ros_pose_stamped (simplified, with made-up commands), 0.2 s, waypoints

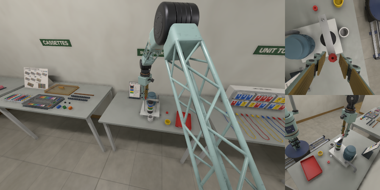R 859 330 245, 0 0 -100, -92 38 0, 48. Camera 66 224 834, 80 13 -58, 16 -99 0
pose: {position: {x: 0.8586, y: 0.3300, z: 0.2446}, orientation: {x: 0.555, y: -0.832, z: 0.000, w: 0.002}}
gripper: {position: 0.0479}

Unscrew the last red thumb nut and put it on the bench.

pose: {position: {x: 0.8578, y: 0.3299, z: 0.2449}, orientation: {x: 0.555, y: -0.832, z: 0.000, w: 0.001}}
gripper: {position: 0.0159}
